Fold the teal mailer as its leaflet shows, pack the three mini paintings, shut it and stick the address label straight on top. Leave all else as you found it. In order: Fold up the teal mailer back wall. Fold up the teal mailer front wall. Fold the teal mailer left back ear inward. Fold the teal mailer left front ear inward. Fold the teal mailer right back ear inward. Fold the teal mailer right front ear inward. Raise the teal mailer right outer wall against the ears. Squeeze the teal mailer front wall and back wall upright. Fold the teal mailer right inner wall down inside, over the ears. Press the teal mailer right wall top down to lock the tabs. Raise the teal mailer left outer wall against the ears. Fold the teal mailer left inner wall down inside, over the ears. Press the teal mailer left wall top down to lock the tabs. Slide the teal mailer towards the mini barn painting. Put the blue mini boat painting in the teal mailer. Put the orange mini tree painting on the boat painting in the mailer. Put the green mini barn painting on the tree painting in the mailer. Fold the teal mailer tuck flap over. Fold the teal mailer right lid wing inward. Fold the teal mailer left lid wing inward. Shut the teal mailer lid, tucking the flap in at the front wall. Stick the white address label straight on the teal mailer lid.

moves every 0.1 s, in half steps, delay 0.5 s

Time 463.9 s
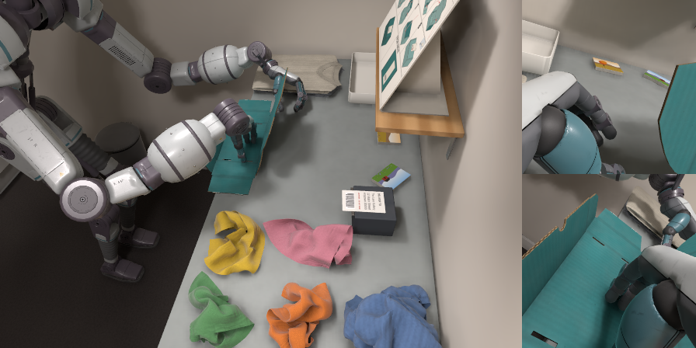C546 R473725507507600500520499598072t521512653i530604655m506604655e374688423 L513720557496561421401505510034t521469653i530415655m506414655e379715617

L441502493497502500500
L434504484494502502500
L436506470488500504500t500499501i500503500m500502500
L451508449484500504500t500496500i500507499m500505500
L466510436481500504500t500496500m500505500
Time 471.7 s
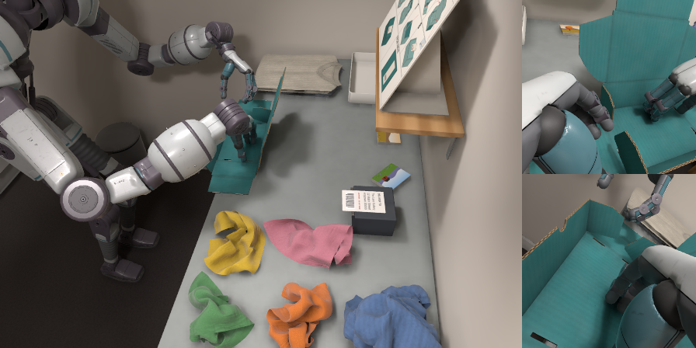C546 R473725508507600500520499598069t521512653i529603654m506600655e374689423 L462707562473575440405490531061t521483653i530401655m506401655e356711647

L485484449541512505500
L485482449541510505500e601446472
L484482447541512505500e609424481
L485492452538510505500e599422483
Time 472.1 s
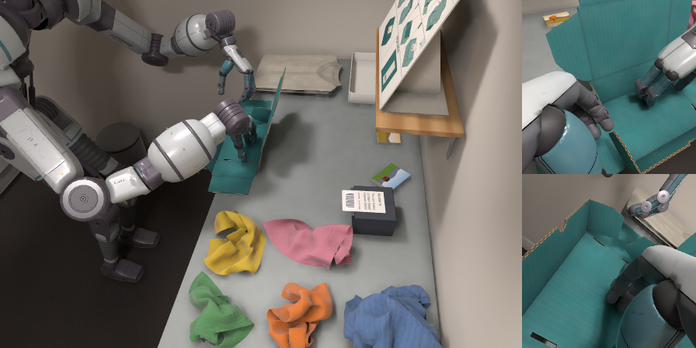C546 R473725508507600500520499598070t521512653i529603654m506601655e374688424 L460702557465587466409477535062t521483653i530401655m506401655e374703649

L487512455531508505500e576442475
L494538460520506503500e550458484
L501562467511504502500e528472497
L510574476e508492501
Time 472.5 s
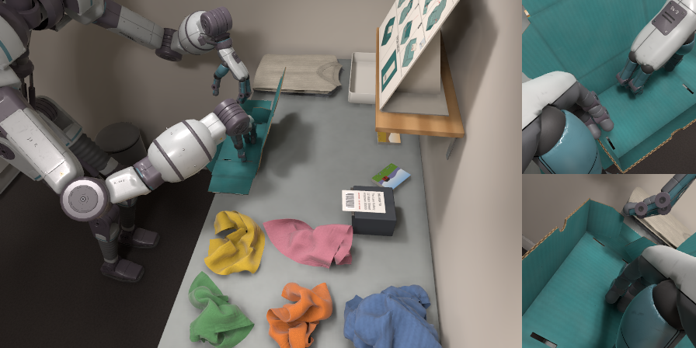C546 R473725508507600500520499598070t521512653i529603654m506601655e374689424 L456699549461592494413465533062t521483653i530401655m506401655e393695643

L516574481e493510497
L522564486
L529548492
L528534495
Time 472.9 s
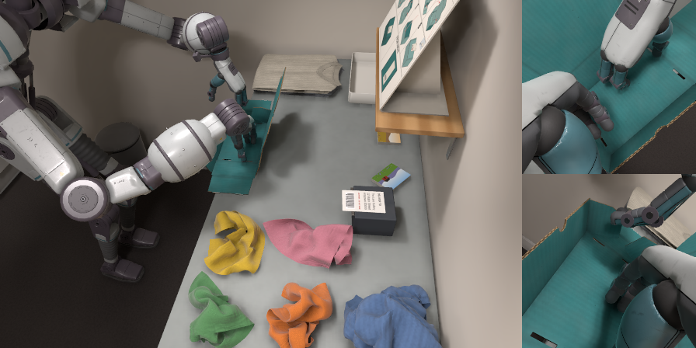C546 R473725508507600500520499598070t521512653i529603654m506601655e374688424 L453702541459590514415456530062t521483653i530401655m506401655e409682639

L526526496
L520522498t500487500
R499534496 L514518499t499480500
Lt499475500
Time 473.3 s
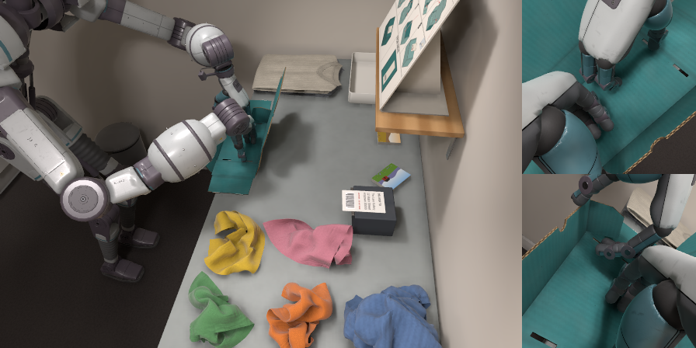C546 R473725508507600500520499598070t521512653i529603654m506601655e374689423 L456715538458590515416456530064t521485653i530401655m506401655e409682639

Lt499472499
Lt499469499
Lt499466498
Lt499464498
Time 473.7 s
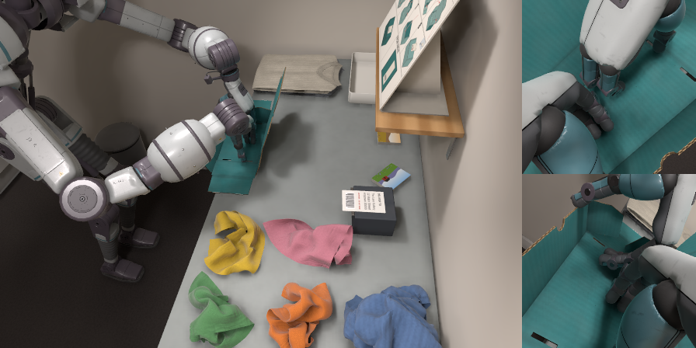C546 R473725508508600500520499598069t521512653i529603654m506601655e374689424 L459717537457589515416455530079t522500653i530401655m506401655e410683636

Lt499462497
L508522501t500461496
Lt500459496
R500536497 Lt501457495
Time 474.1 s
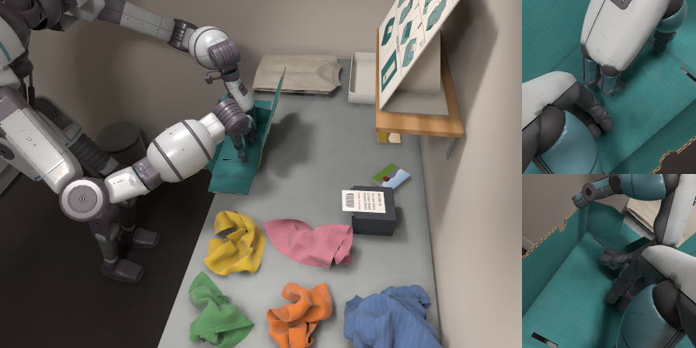C546 R472725508508600500520499598069t520512653i529603654m506601655e374689424 L459717537457589515416454530077t522498653i530401655m506401655e410683636

L510522500t501456494
Lt501455494
Lt502455493
hold
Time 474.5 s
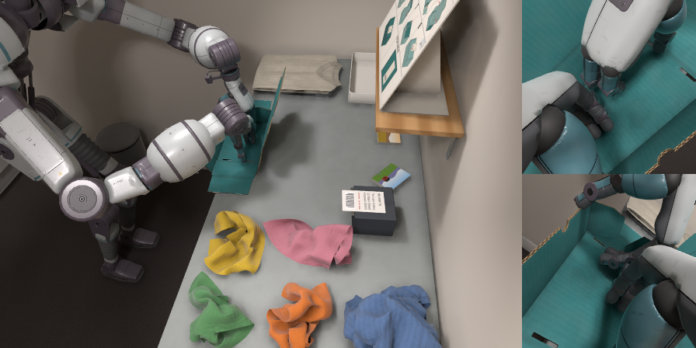C546 R472725508508600500520499598069t520512653i529603654m506601655e374689424 L459717537456589516417454530074t521495653i530401655m506401655e411683636

R501536494
Lt502485496
R496534495 Lt502491498
R498534497 Lt502497500
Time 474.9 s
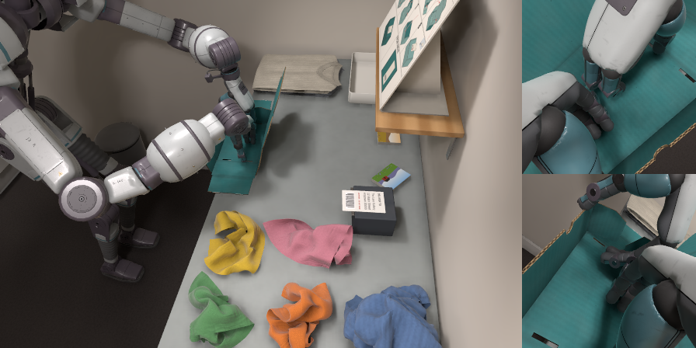C546 R472725508508600500520499598069t520512653i529603654m506601655e374689424 L459716537456588516417453530067t519489653i530401655m506401655e411682635

L508508497t502501501
L506512498t502505501
L506514498t502507501
L504512499t501510502
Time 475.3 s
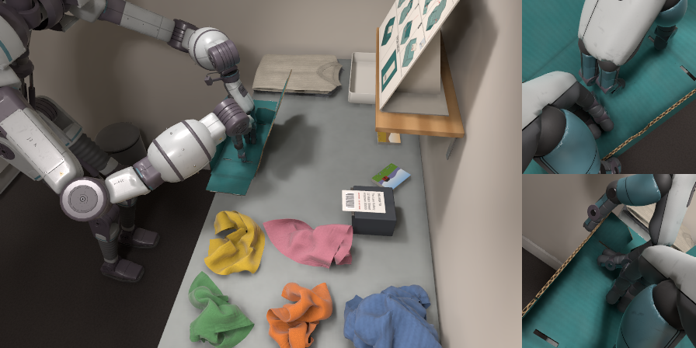C546 R473725508508600500520499598070t521511653i528602654m506601655e374689423 L460719538458590515416456530040t520461650i530401655m506401655e410683637

L502516499t501511501
L502518499t500511501
L500520500t500509500
Lt499507500i501496500
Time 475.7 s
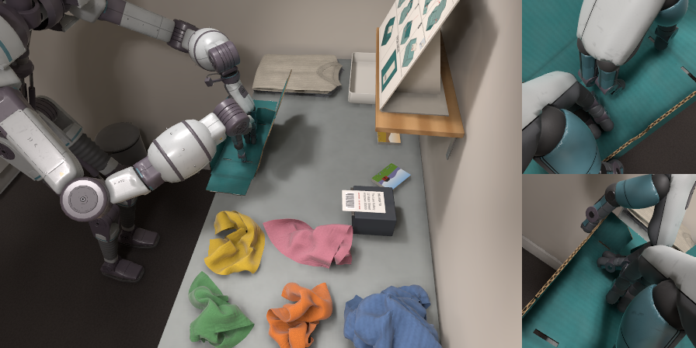C546 R473725508508600500520499598070t521511653i529603654m506601655e374689423 L460720537459590515415456530044t522466651i530401655m506401655e409683637

Lt499505500i501494500
Li501493500m500498500
hold
Li501492501
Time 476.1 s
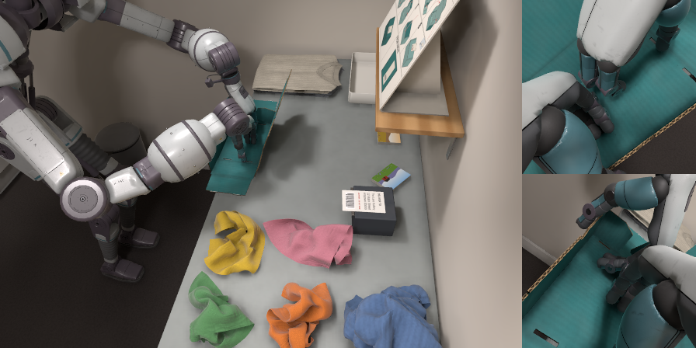C546 R473725508508600500520499598070t521512653i529603654m506601655e374689423 L461720537460590514415457530055t523479653i529404654m506402654e409684637

L498520501i501491502m499498501
R498528497t501507501i501494501m500499500 L498522501m499497501
R498512497 L498524501t499499500i501490501
R499484498t501507500 Lt499498500i501488501m500497501
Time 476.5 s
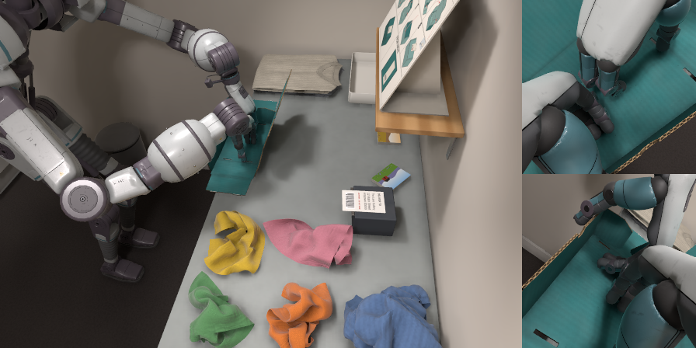C546 R473725508508600500520499598070t521511653i529603654m506601655e374689423 L461721537460591514415458530061t522485653i530404654m506402654e409684637

R502446499500502503500 Li501487501
R504408499505510504500t501506500i501495500m500497500 Lt499497500i501485501m500495501
R501398494512518506500t500506499i500495499m500495499 Li501484501
R499420491513520508500t500501500i500498500m500498500 Lt499497500i501483501m500494501
R500462490t500502500i500496500m500496500 Lt499497500i501483501
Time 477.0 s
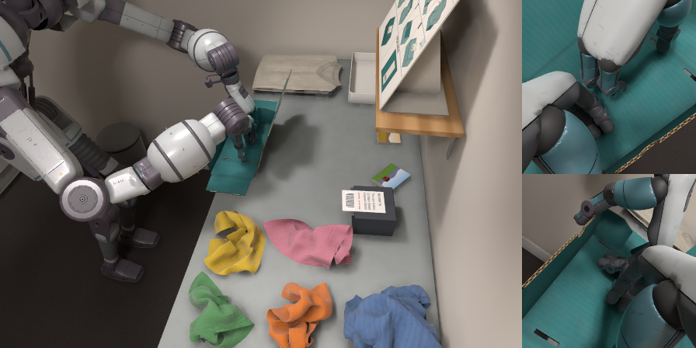C546 R473725507508600499520499598068t520513653i528602654m506600655e374689423 L461721537461591513414459531061t522486653i530405654m505402654e408684638

Rt500504500i500496500m500494500 L498526501i501482501
R504506499501500502500t500508500m500490500 Li501481501
Rt500504500i500496500m500495500 Lt499498501
R504504499t500503500i500496500m500495500 Li502479501m500494502
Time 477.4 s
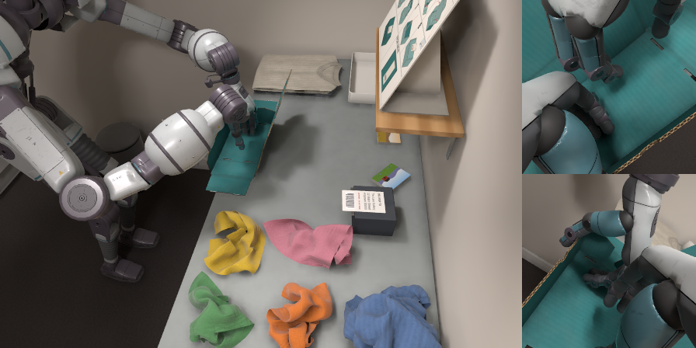C546 R472710507505600502526496597054t522521653i530594654m506598654e376685421 L461721537461591513414459531060t521485653i530406654m506402654e408684638

Rt500502500 Lt500498500i502478500
Rt500509498i500495499m500496499 L498524501i502477500
Rt500499500i500501500m499500500
R501498492504506502500t500500501i500500501m500500501 Li501476499
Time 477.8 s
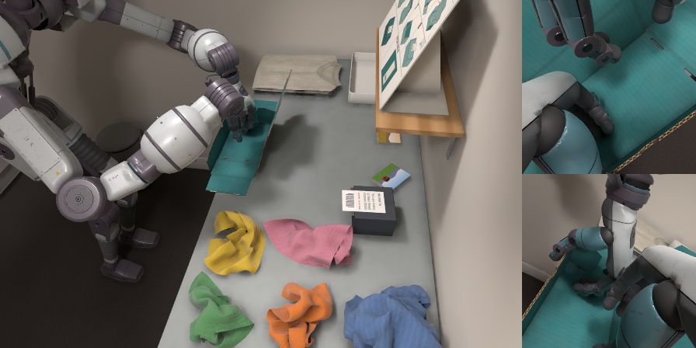C546 R472704506503600506531494595044t522526653i530590654m506591654e376684420 L461721537461591513414459531059t521483653i530405654m506402654e408684638

R494484477512518506500t500506500i500496500m500498500 Li501475499
R484480460520528510500t500499500i500500501m500499500 Li501474499
R475490449521532512500t500499500i500501500m500501500
R475500442521534512500m500501500 L498524501i501473498
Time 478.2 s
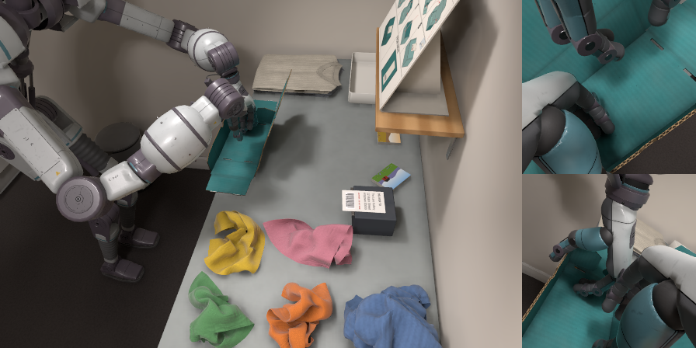C546 R472704506503600506531494595035t522530653i530585654m506586654e376684420 L461721537461591513414459531059t521483654i530405655m506401655e408684638

R474504440521534512500m500501500 Lt500501500m500495501
R475502442523532511500 Li502472498
R475504442523532511500 L500524500
R481506442521532512500 Li501473498
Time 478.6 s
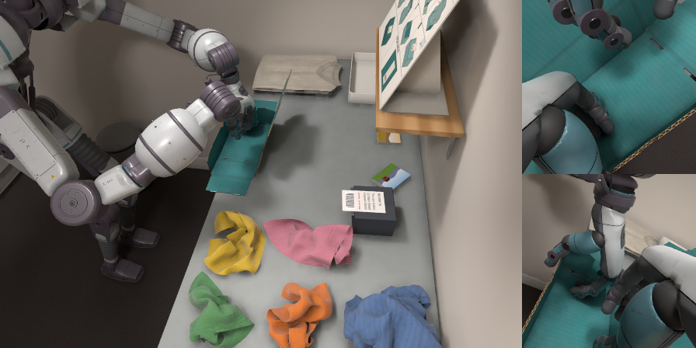C546 R470701503501599512541488590029t522534653i530583654m506584654e371685417 L461720537461591514414458531059t521482653i530405655m506401655e408684638

R492512441521532512500 Li501473498
R507516441521532512500 Li501473498
R520522439521534512500 Li501473498m500497501
R528524443521534512500 Li501473498
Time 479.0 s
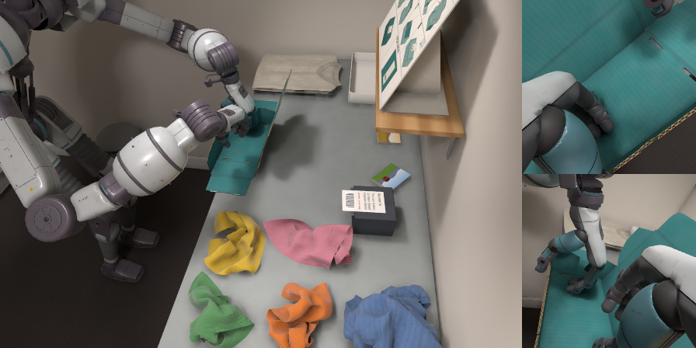C546 R464700492498596527562480576035t522531653i530586655m506586654e357689409 L461720537461591514414458531061t521483653i530403654m506400655e408684638

R531526443521534512500
R531526443523532511500 Lt501500500i501473498m501498501
R532526445521532509500 L500524500
R536528454520534510500 Li501472498
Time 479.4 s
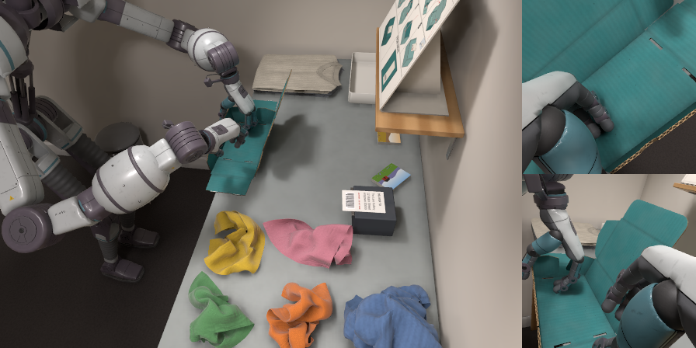C546 R461701481498591541578476557035t522530653i530586655m506586654e343692404 L461720537461591514414458531062t521483653i530402654m506399655e408684638

R543528464521534512500
R550530477521534512500 Lm500499500
R557530486520534510500
R559532492520534510500
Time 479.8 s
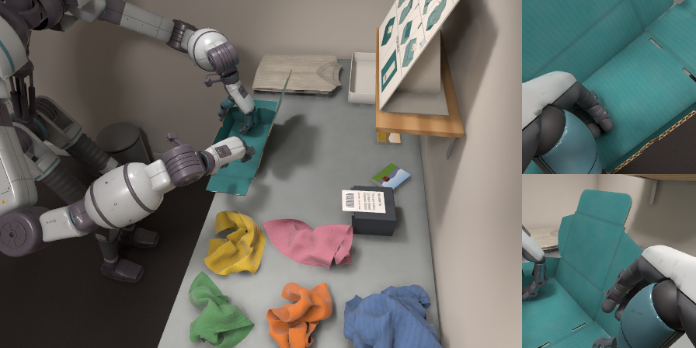C546 R466704470502584555591476534035t522530653i530586655m506586654e337695404 L461720537461591513414458531062t521483653i530401654m506399655e408684638

R560532494520534510500
R558532498520532510500 Lt500500499m500500501
R557532504517530510500
R552532521516526508500 Lm500501500
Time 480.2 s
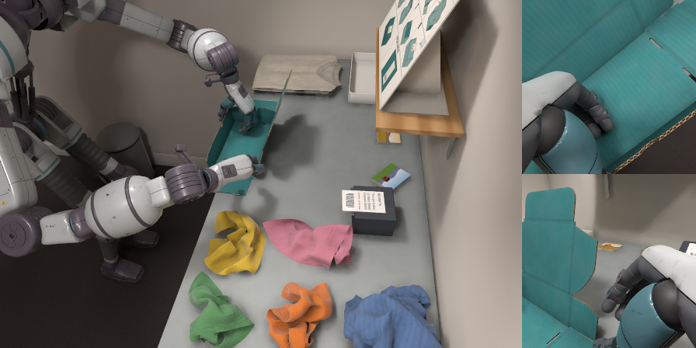C546 R474709463509575566598480509035t522530653i530586655m506586654e335699408 L461720537461591514414458531063t522483653i530401654m506399655e408684638

R546532543509520506500 Lt499500500
R535526556505512504500
R524520554 Lt499499501
R516514536
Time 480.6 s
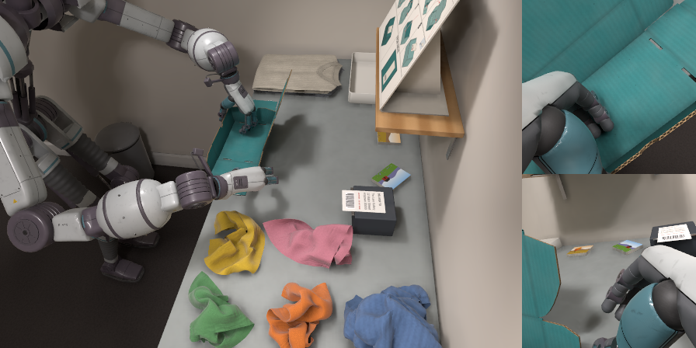C546 R485714462519566572598488484035t522530653i530586655m506586654e338704415 L461720537461591513415458531063t522483653i530401654m506399655e408684638

hold
R505506504 Li502472498
hold
Lt500498500
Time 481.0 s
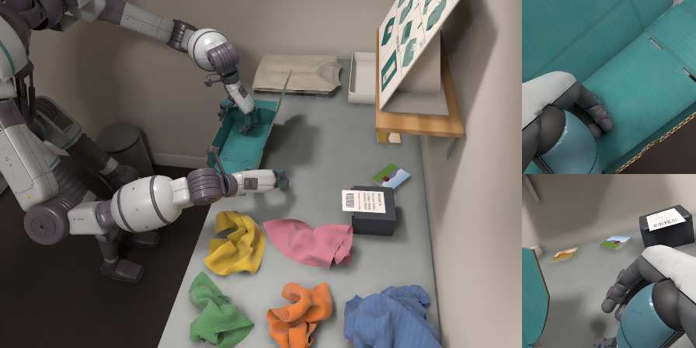C546 R494719469526561575595495470035t522530653i530586655m506586654e342709425 L461720537461591513415458531062t521484653i530401654m506400655e408684638

hold
hold
R504506499 Li502473499
R506508498t499500500 Lt500498500
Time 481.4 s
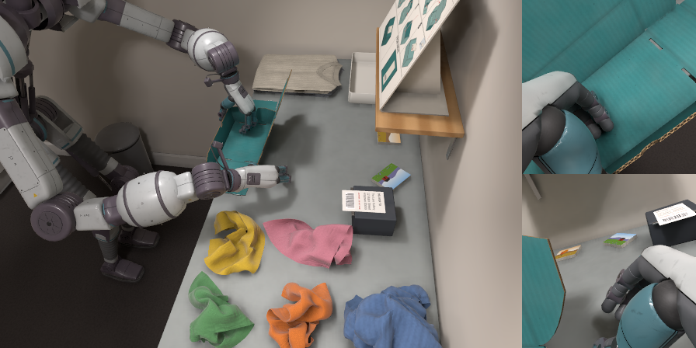C546 R495720473527561574595495470035t522531653i530586655m506586654e344710428 L461720537461591513415458531063t521484653i530401654m506400655e408684638

hold
R506506498 L500524500
hold
Li502472498
R504504499t501500500 L500522500
R497504502
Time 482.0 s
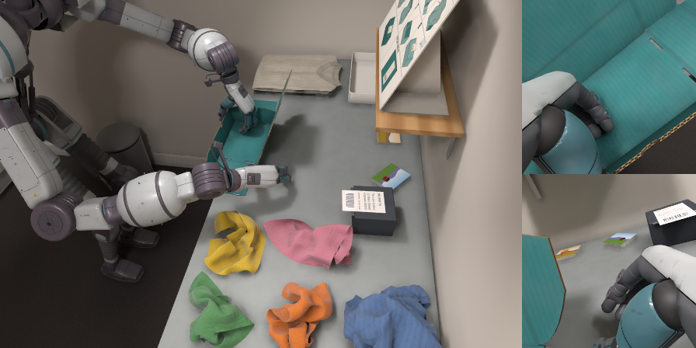C546 R495720473527561574595495470035t521531653i530586655m506586654e344710428 L461720537461591513414458531062t521484653i530401655m506400655e408684638

R486504508 Li502473497
R467506516
R450506526502498499500 Lt501499499
R445506540506498498500
R451506552510500497500i500499500
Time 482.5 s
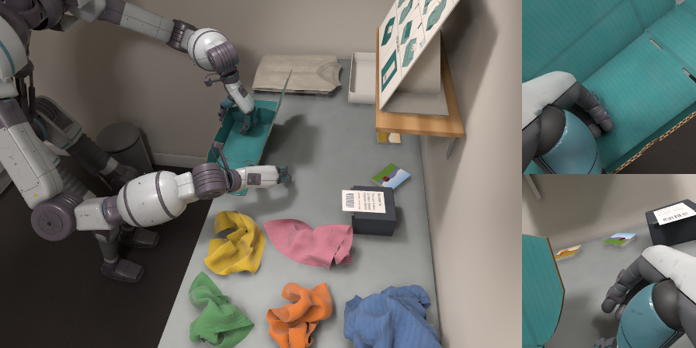C546 R495720473527561574595495470035t521531653i530586655m506586654e344710428 L460720537461591513415458531062t521483653i530401655m506400655e408684638

R474508566516500498500t500503500i500496500m500496500 L502522499
R495510572519500496500t500504500i500495500m500495500
R514510574521500495500i500495500m500495500 Lt500500501
R520512572521500495500t501503500i500495500m500495500
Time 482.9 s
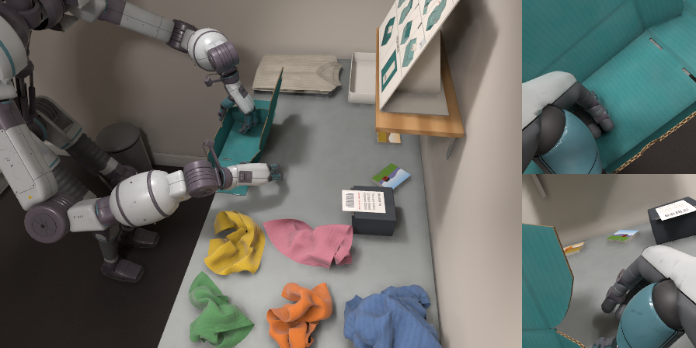C546 R487720477527561575595494470035t522531653i530586655m506586654e338712428 L461720537460591513415458531062t522483653i530401654m506400655e408684638

R519508558518500497500t501499500 Lt499500501
R515508538512500499500t501504499i500497499m500499499
R510506517t501505499i500497499
R506504505t501508499i500496499m500499500
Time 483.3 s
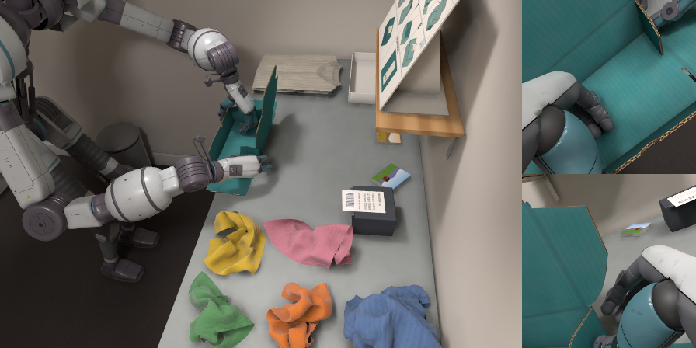C546 R482720490529551581595495469027t521535653i530582655m506582654e331717434 L461720537460591514415458531061t522482653i530401654m506400655e408684638

Ri500496499m500498500
Rt500506499i500495499
Rt500505499i500494499m500497500 Lt500499499
Rt500506498i500494498m500497499
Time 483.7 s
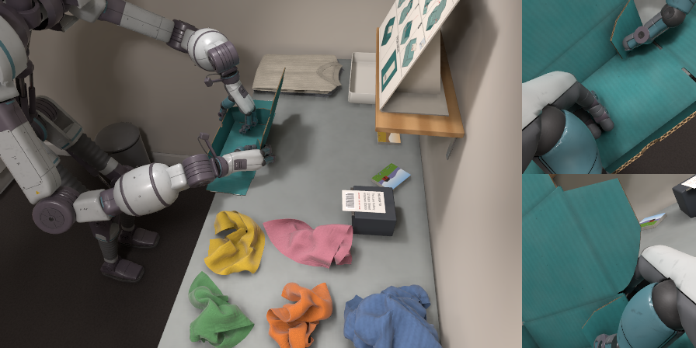C546 R485721501529542586595496469021t521536652i530578654m506578654e333720443 L461720537460591514415458531062t521484654i530401654m506400655e408684638

R501504494t500506498i500494498m500497499
R498504487498500501500t500506499m500497500 Li501473498
R487500465490500503500t499502500i500497500m500499500
R477496440482500506500t499499500i500499500
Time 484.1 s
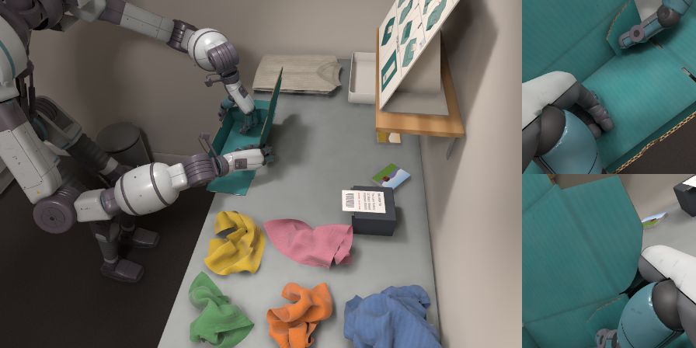C546 R485721501529542586595496469013t522542652i530575654m506577654e333720443 L461720537460591514415458531063t521484654i530401654m506400655e408684638

R462492419479500505500t500499500i500499500m500501500
R449488411481500504500i500500499 Lt499500501
R430486420490500503500t501500500m500501500
R413486437504498499500t500498500i500502500m500503500
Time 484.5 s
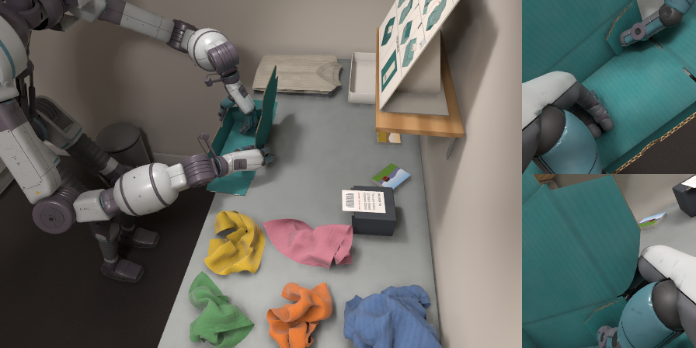C546 R484721500529543585595496469007t522546651i530573653m506573653e333720443 L461720537460591513415458531062t521483653i530400654m506400655e408684638

R400490456516498498500t500495501i500504501 Lt500499500
R393490468522498496500t500494502m500503501
R389494486519498496500i500503501m500502501
R387500500515498497500t500497501
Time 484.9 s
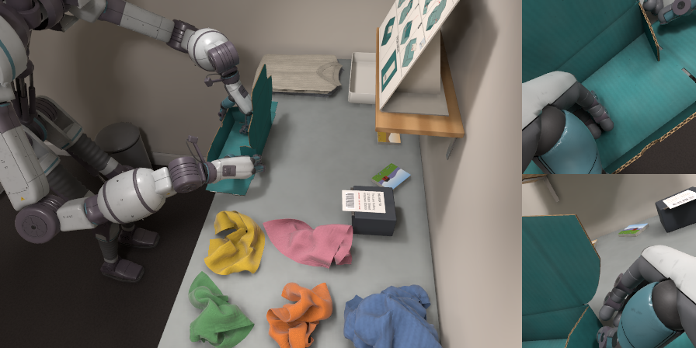C546 R476719484529555578595495469008t522545651i530573653m506574653e327717432 L461720537460591513415458531063t521484653i530400654m506400655e408684638

R387506515 Li502474499
R393510523t500499500i500501500e387484507 Lt501499500
R416516538e412494521
R446524551
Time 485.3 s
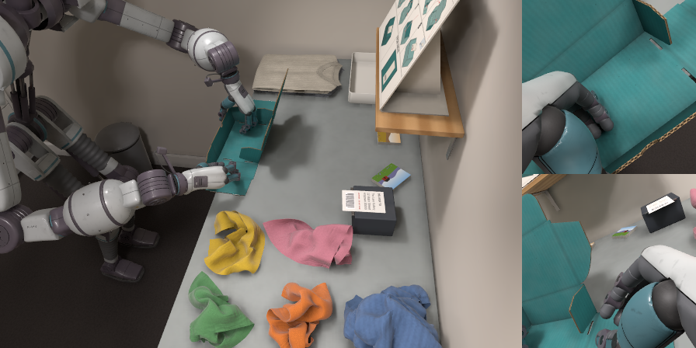C546 R455715476529547583595496469016t522540653i530576654m506577654e306714422 L461720537460591513415458531063t521483653i530400654m506400655e408684638

R494528556 Li501475498
R533528550
R565520532
R577512518501500502500
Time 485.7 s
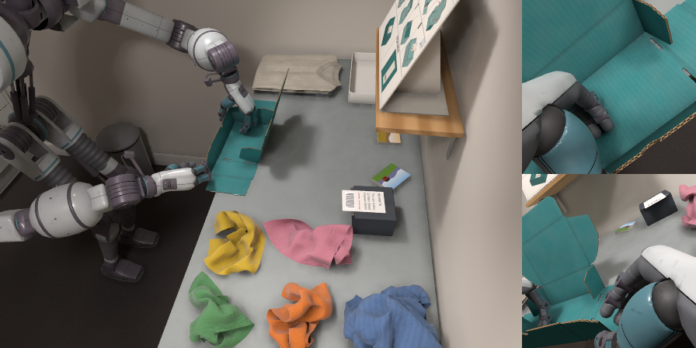C546 R433716478530543585595496469019t522538653i530578654m506578654e283710421 L461720537460591513415458531062t521483653i530400655m506400655e408684638

R562504507m500501500 Lt500499499i501475497
hold
Lt500501500
R503502500
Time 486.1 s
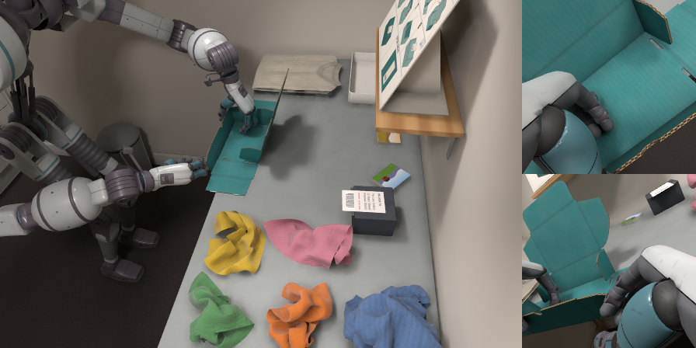C546 R432720489529542586595496469020t522538653i530578654m506578654e278714428 L461720537461591513415458531062t522483653i530400655m506400655e408684638

Ri500501501
hold
R504504499500500500500i500501501
Ri500501500 Li502476499
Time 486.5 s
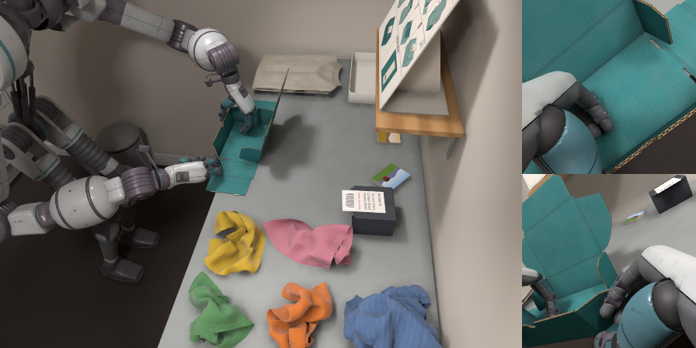C546 R441721490529542586595497469020t522538653i530577654m506579654e289718431 L461720537460591513415458531061t522482653i530401654m506400655e408684638

R518504514i500502500
R539504534i500501500m500499500
R545504556
R537504572
R519504575
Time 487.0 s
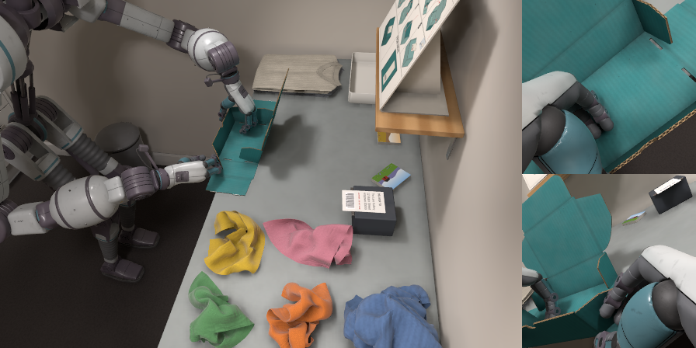C546 R441721490530542586595496469020t522538653i530578655m506579654e289718432 L461720537460591513415458531063t521484653i530400654m506400655e408684638

R510502569i501501500 L498522501
R505502548 Lt500499500
R504504529
R503504510i500499500 Li501476499
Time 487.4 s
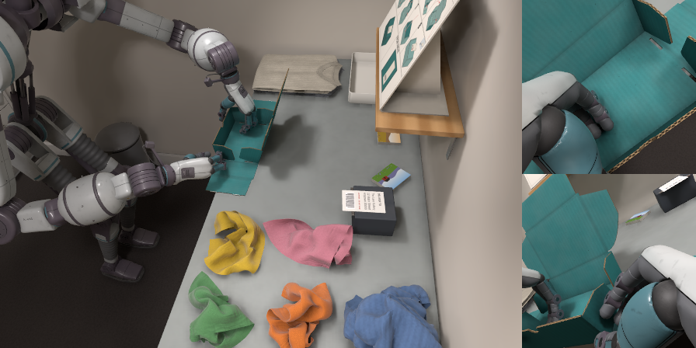C546 R446721496530542586595496469019t522538653i530577654m506578654e295721436 L461720537460591514415458531063t521484653i530400654m506400655e408684638

hold
hold
R504502495m500499500
R501502474 Lt499499500
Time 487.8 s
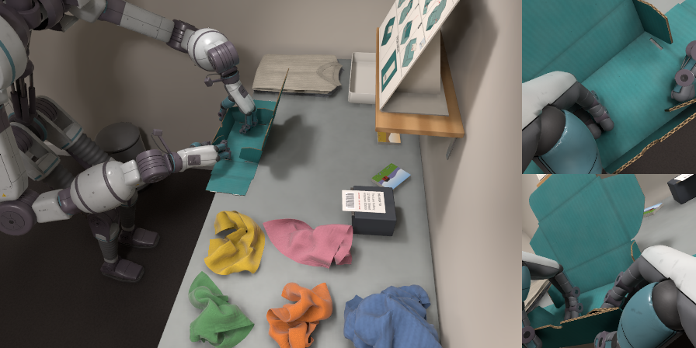C546 R448721509530542586595496469020t522538653i530579655m506578654e298725447 L461720537461591513415458531063t522484653i530400655m506400655e408684638

R500500448t500499500i499501500m500499500 L500524500
R496498422t500495500i499505500m500504500 Lt499498500
R494496406497498500500t500492500i500508500m500509500e486468422
R493496409490494497500t500490500i500510500m500511500 Li501476498
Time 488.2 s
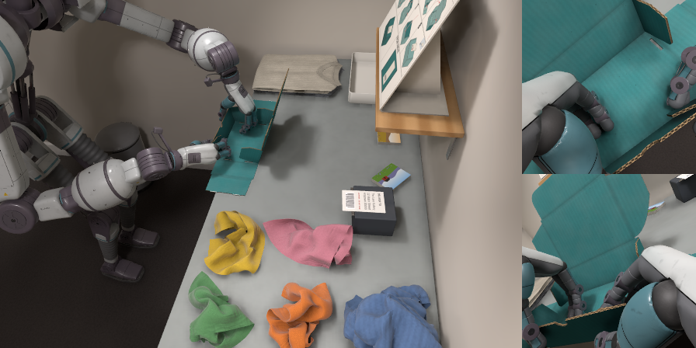C546 R448721511530542586595496469020t522538653i530578655m506579654e298726449 L461720537461591513414458531063t522484653i530401655m506400655e408684638

R495494425484490494500t500489500i500511500m500511500
R496494446476486490500 Lt500499500
R496494464472482488500
R497494475466480487500
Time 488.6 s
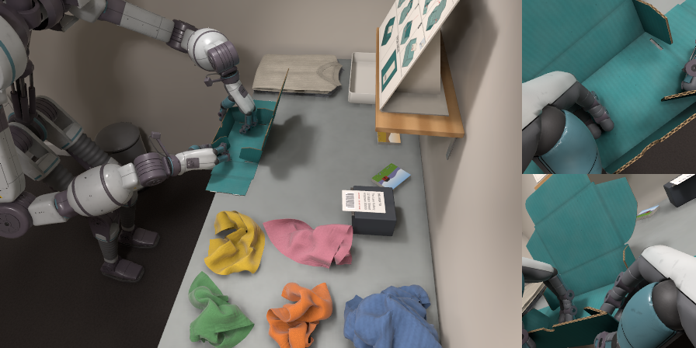C546 R447720502530542586595496469022t521537653i530580655m506579655e297723441 L461720537461591513414459531063t521484653i530401655m506400655e408684638

R498494477466480487500
R498496477466480487500
R498494477466480487500 Lt501499500
R496496478468480486500
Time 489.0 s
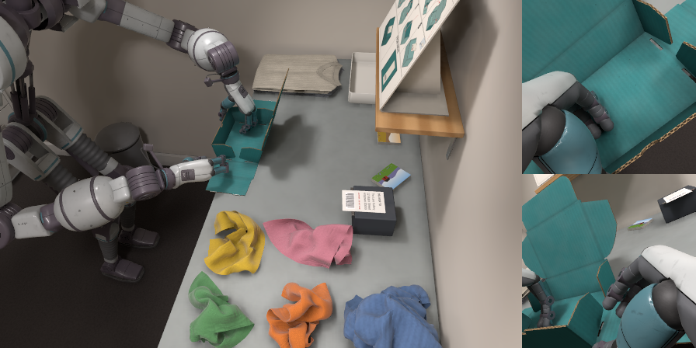C546 R445719487526550583596489476047t521525653i530592655m506592655e296715425 L461720537461591513414459531062t521483653i530401654m506400655e408684638

R496496478468480483500
R495500479473478480500
R493502480478476476500
R494506477483476473500
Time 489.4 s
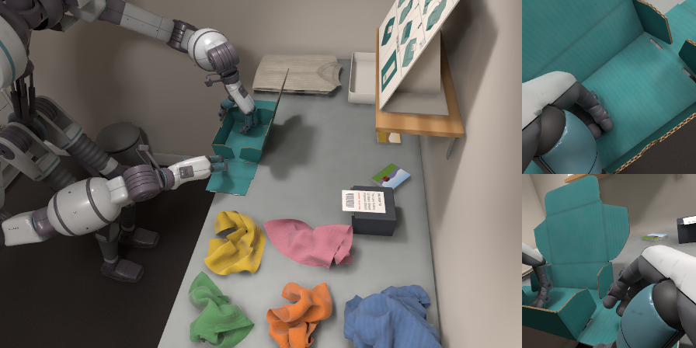C546 R444718481522566572597476493050t521523653i530593655m506593655e299707412 L461720537461591513415458531062t521483653i530401654m506400655e408684638

R492510479485474472500
R493510480485474472500 Li501476499
R493508480483474473500
R493508480483474473500
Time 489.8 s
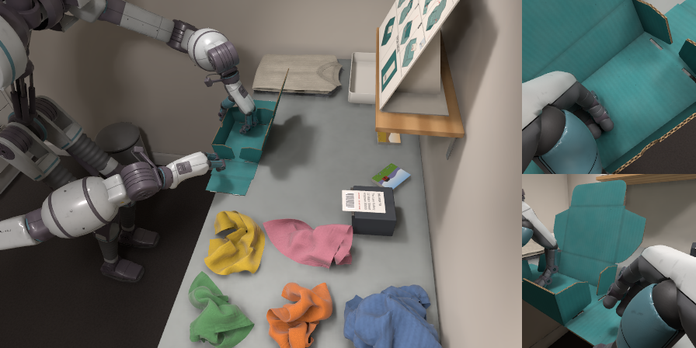C546 R442717477521578560593465513050t521523653i530593655m506593655e301699402 L461720537461591513415458531062t521483653i530401654m506400655e408684638

R492510481483474470500
R492510481485476472500
R493510480486478473500
R497506485488480479500
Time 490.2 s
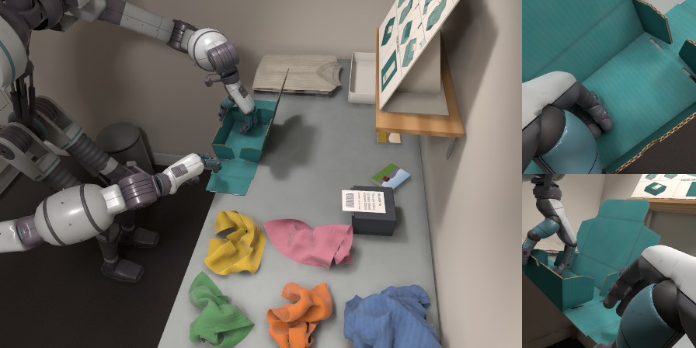C546 R440718472527580554581451533050t521523653i530593655m506593655e300693396 L461720537461591513415458531062t521483653i530401654m506400655e408684638

R497506490489486485500
R503504493494492492500
hold
R504504499
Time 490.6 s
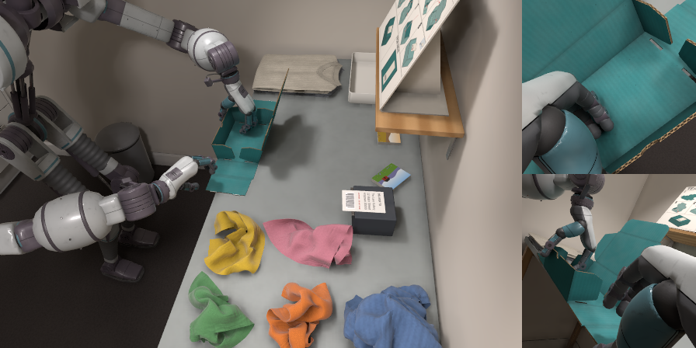C546 R438720468534580550562441551050t521523653i530593655m506593655e298695398 L461720537461591513415458531062t521483653i530401655m506400655e408684638

Li502477499
hold
R504506499
R508516497
